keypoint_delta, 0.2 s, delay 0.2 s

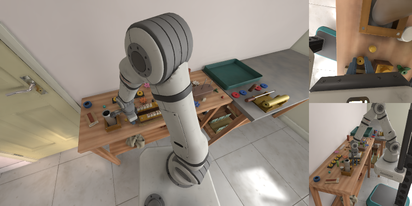R -145 627 335, 0 100 0, -54 0 84, 22. Base. Camera 647, 0 79 61, 100 0 0

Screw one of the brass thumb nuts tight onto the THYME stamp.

R516432502496501509501501492 B500500500
